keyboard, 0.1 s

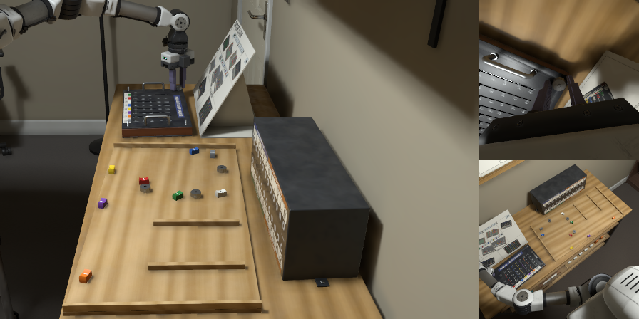R -185 611 1778, -1 100 -1, 67 1 74, 31. Base. Camera 1462, 2 45 89, 100 -5 0

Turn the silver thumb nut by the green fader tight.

> q13 x31
